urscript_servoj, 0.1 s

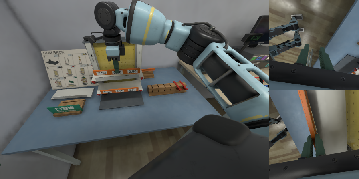R joints 136 25 -86 75 99 -102 -16, 595 -149 286, 2 -1 -100, 92 -39 2, 8. L joints 109 64 -55 128 -70 102 -35, 378 252 242, -8 -21 -97, 97 -22 -3, 28. Torso joints 335. Base. Head -29 43. Camera 210 -39 520, 64 -35 -69, -48 -88 0
servoj([2.3673, 0.4309, -1.5075, 1.3031, 1.7217, -1.7768, -0.2768]) # right
rq_move(236) # right
servoj([1.9052, 1.1099, -0.9666, 2.2317, -1.2240, 1.7848, -0.6136]) # left
rq_move(191) # left
set_torso([0.335])
set_base([0.000, 0.000, 0.0000])
set_head([-0.4980, 0.7585])

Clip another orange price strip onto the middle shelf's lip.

servoj([2.3577, 0.4278, -1.5093, 1.3033, 1.7100, -1.7678, -0.3048]) # right
rq_move(255) # right
servoj([1.9044, 1.1109, -0.9664, 2.2317, -1.2239, 1.7841, -0.6148]) # left
set_base([0.000, 0.000, 0.0002])
set_head([-0.4966, 0.7585])
